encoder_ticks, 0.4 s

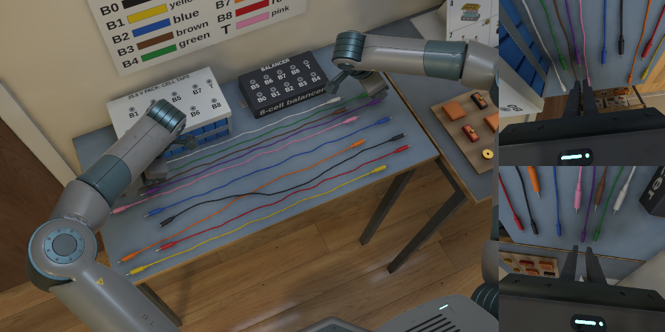R joints 110 35 -115 88 -93 100 -43, 673 -370 57, 1 -50 -87, 100 1 0, 19. L joints 112 29 -119 88 -88 97 -38, 670 316 58, 1 50 -87, -100 1 0, 6. Torso joints 569. Base. Camera 120 213 1101, 42 -16 -89, -40 -92 -3
3301,2450,736,3052,984,3182,1564,19,3326,2379,695,3054,1045,3156,1617,6,569,0,0,2048

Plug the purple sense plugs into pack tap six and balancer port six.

3268,2446,730,3061,966,3159,1590,19,3289,2377,687,3051,1026,3133,1645,8,569,0,0,2048
